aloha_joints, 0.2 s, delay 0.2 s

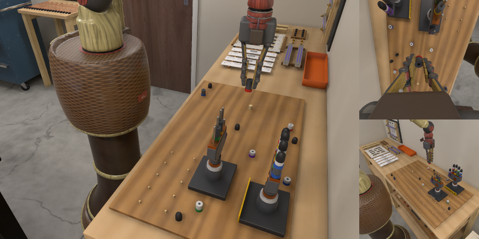R joints 4 16 30 85 0 48 74, 630 -38 305, 1 0 -100, -98 -21 -1, 17. Torso joints 416. Base. Camera 783 -794 693, -37 72 -58, 89 46 0
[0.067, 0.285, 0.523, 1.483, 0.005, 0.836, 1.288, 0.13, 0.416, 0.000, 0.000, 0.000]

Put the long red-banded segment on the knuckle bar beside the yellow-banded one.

[0.228, 0.238, 0.518, 1.516, 0.007, 0.858, 1.069, 0.11, 0.416, 0.000, 0.000, 0.000]
